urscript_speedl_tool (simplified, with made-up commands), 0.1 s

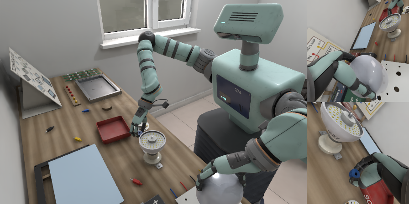R -59 547 599, 0 100 0, -64 0 -77, 20, tips 12 23 104, 18 57 105, 3 56 104. L 158 398 259, 0 100 0, 100 0 -2, 81, tips 14 13 102, 18 -89 104, 4 -89 106. Base. Camera 591, 0 54 84, 100 0 0

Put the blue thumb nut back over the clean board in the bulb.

right: speedl(in_tool([-0.001, 0.000, -0.237, 0.00, 0.00, -0.43]), a=5)
right: rq_move(237)
right: set_thumb([0.000, 0.000, 0.000])
right: set_index([0.000, 0.000, 0.000])
right: set_middle([0.000, 0.000, 0.000])
left: speedl(in_tool([0.000, 0.000, 0.000, 0.00, 0.00, 0.00]), a=5)
left: rq_move(19)
left: set_thumb([0.000, 0.000, 0.000])
left: set_index([0.000, 0.000, 0.000])
left: set_middle([0.000, 0.000, 0.000])
set_base([0.000, 0.000, 0.00])
